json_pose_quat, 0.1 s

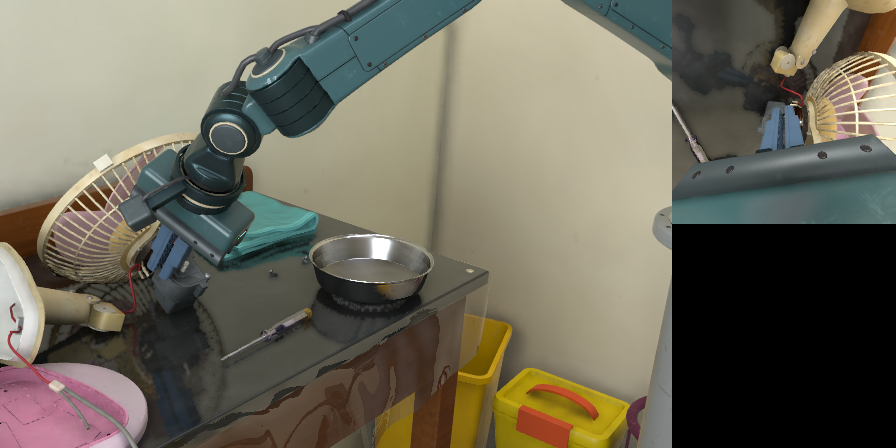R 645 37 72, 37 -44 -82, 79 -31 52, 5. Camera 536 856 426, -8 -93 -35, -100 7 4
{"arm": {"position": [0.645, 0.037, 0.072], "rotation": [0.296, 0.809, 0.506, 0.041], "gripper": 0.005}}

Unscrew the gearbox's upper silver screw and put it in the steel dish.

{"arm": {"position": [0.647, 0.034, 0.073], "rotation": [0.282, 0.894, 0.333, 0.102], "gripper": 0.007}}
